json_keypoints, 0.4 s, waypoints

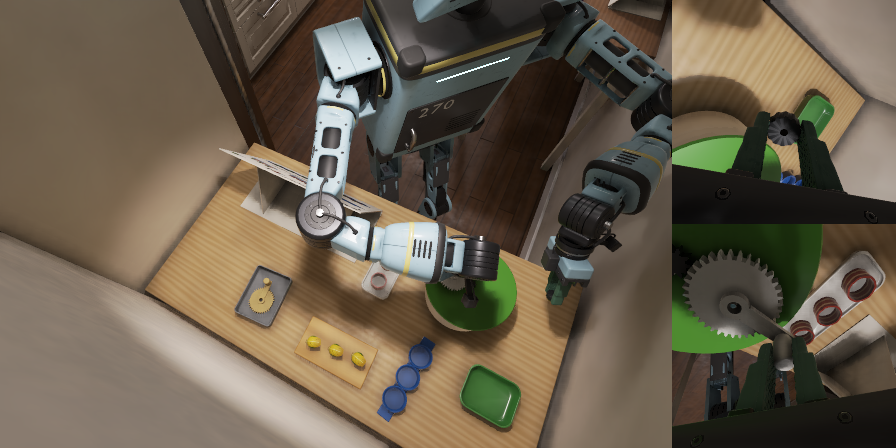R 411 -172 174, -34 -5 -94, 8 -100 2, 16. L 578 26 198, 49 -19 -85, 76 -38 53, 27. Base. Camera 617 -449 1047, -41 8 -91, 34 94 -7
{"right": {"points": [452.3, -166.3, 286.3, 410.0, -154.2, 173.2, 412.8, -190.2, 174.1]}, "left": {"points": [518.5, 49.9, 300.3, 595.3, 17.6, 210.7, 559.9, 35.4, 186.2]}, "base": [0.0, 0.0, 0.000]}

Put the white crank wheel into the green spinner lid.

{"right": {"points": [460.9, -159.6, 282.0, 413.9, -159.0, 171.1, 415.4, -179.2, 172.2]}, "left": {"points": [518.8, 51.1, 300.0, 585.5, 23.8, 203.5, 570.2, 31.5, 192.8]}, "base": [-0.7, 0.4, 0.000]}
